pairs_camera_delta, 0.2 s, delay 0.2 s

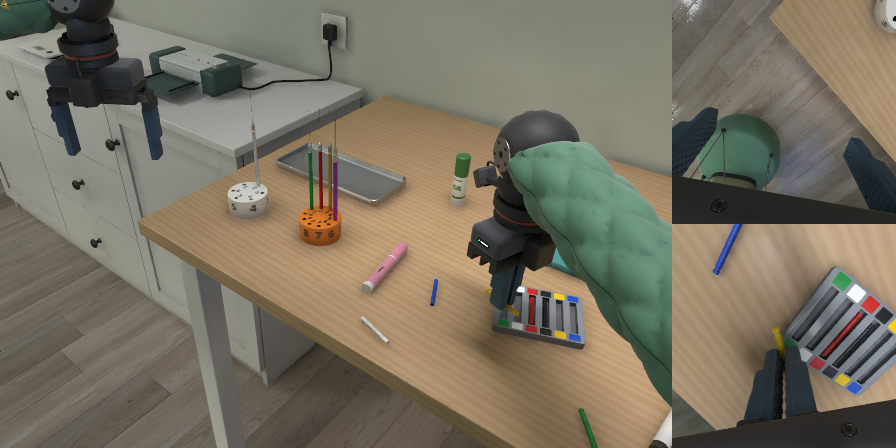R 216 93 718, 0 82 57, 85 -29 43, 5. L -309 -107 776, 0 83 56, 99 6 -8, 110. Camera 1338, 0 -83 -56

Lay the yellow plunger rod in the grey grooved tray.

R: position x=+61 y=-3 z=+8 rotation rx=-0.2 ry=+26.3 rz=+17.8 grip=-5 | L: position x=+0 y=+0 z=+0 rotation rx=+0.1 ry=+0.0 rz=-0.1
